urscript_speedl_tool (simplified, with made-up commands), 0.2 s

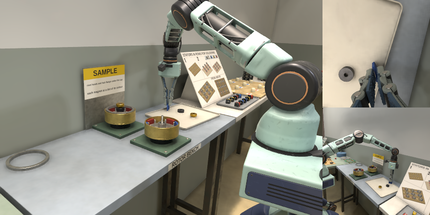R 45 309 1117, 0 100 0, -98 0 22, 6. Base. Camera 358, 1 29 96, 100 -4 0

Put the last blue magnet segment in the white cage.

speedl(in_tool([0.011, -0.001, -0.038, -0.01, -0.01, 0.04]), a=5)
rq_move(255)
set_base([0.000, 0.000, 0.00])
